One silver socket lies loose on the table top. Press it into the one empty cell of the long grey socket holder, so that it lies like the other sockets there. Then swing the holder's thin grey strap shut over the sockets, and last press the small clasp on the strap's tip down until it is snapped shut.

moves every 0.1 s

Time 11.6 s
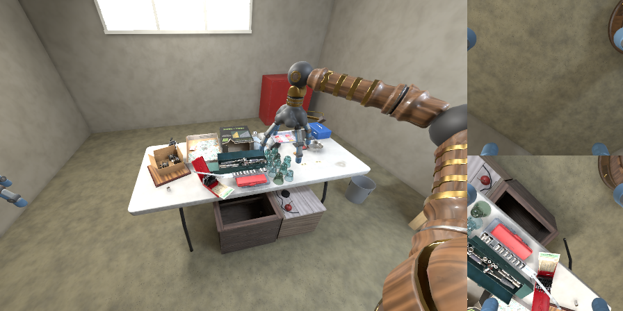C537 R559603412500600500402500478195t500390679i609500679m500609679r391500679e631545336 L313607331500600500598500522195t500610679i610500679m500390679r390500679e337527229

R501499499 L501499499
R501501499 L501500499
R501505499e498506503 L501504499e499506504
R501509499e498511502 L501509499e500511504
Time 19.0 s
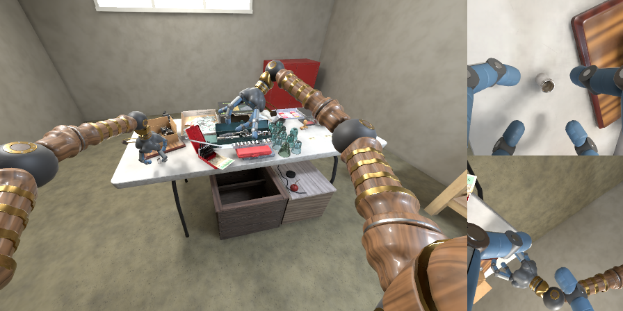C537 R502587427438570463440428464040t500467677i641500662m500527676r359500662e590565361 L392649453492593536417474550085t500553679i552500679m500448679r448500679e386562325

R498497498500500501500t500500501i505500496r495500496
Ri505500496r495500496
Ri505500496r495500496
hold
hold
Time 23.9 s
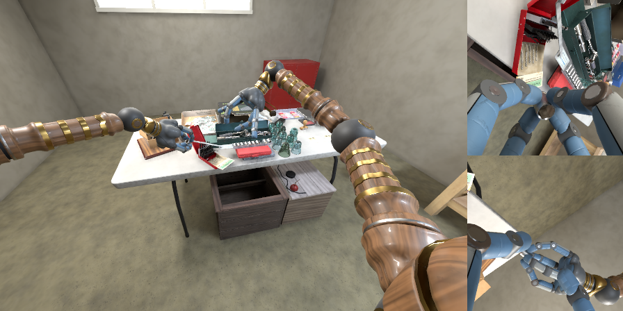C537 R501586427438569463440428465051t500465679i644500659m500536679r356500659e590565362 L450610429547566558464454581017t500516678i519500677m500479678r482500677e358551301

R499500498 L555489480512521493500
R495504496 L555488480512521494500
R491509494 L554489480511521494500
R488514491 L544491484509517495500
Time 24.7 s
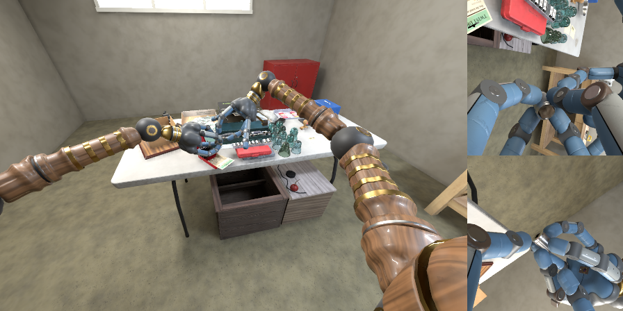C537 R492597421438569463440428465051t500465679i644500659m500536679r356500659e591572361 L484603417576546545492438578017t500516678i519500677m500479678r482500677e360576306

R484517489e495514501 Lt500490494i491499495m501515492r508502496
R487514491e494510502
R491509493
R495504496
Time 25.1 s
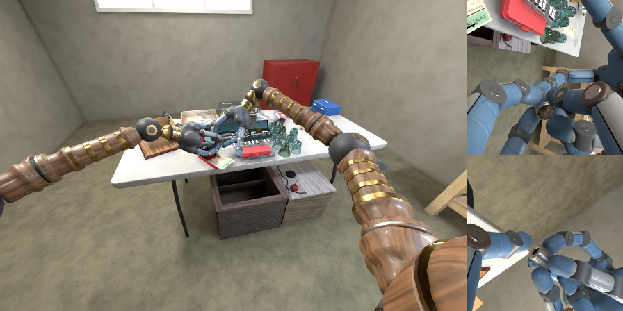C537 R486603418438569463440428465051t500465679i644500659m500536679r356500659e591576361 L484603417576546545491438578017t500516678i519500677m500479678r482500677e361576306

R499501498
hold
hold
Rt500502500i502500498m500497500r498500498
Rt500508500m500491500
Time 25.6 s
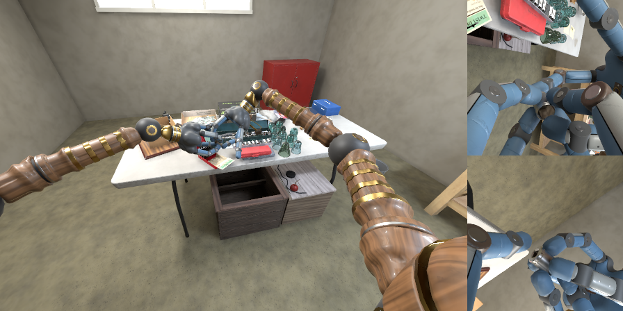C537 R486604418438569463440428465049t500465679i644500660m500535679r356500660e591577361 L483603417576546545491438578017t500516678i519500677m500479678r482500677e360576306

Rt500512500m500488500
Rt500512500m500487500
Rt500509500
Rt500503498i501500499m500494497r499500499
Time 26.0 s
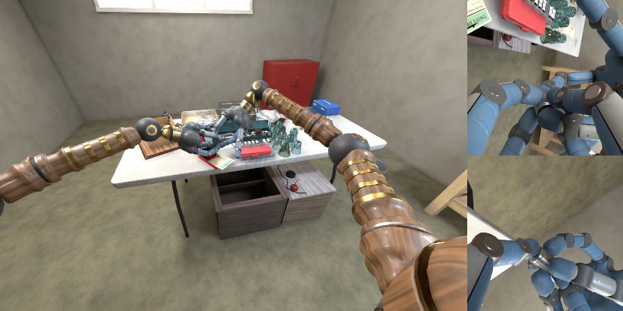C537 R486604418438569463440428465024t500478679i643500660m500522679r357500660e591577361 L483603417576546545491438578017t500516678i519500677m500479678r482500677e360576306

Rt500502498i498500502m500495497r502500502
Rt500505498i496500503m500494497r504500503
Rt500504499i496500503m500496499r504500503
hold
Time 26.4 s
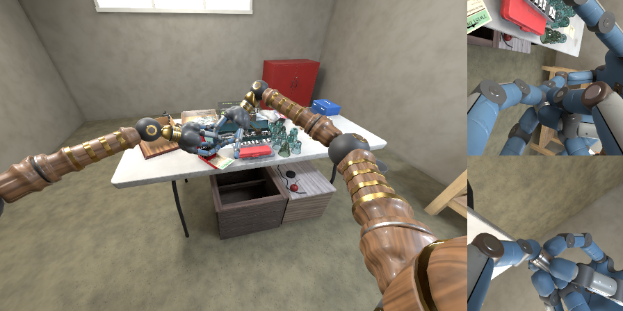C537 R486604418438569463440428464022t500478679i636500666m500520678r364500666e591577361 L483603417576546545491438578017t500516678i519500677m500479678r482500677e360576306

hold
Lt500492496i494500497m501512494r505501498
Lt500497498i498500499m500504498r502500499
Lt500501500i501500500m500499500r499500500
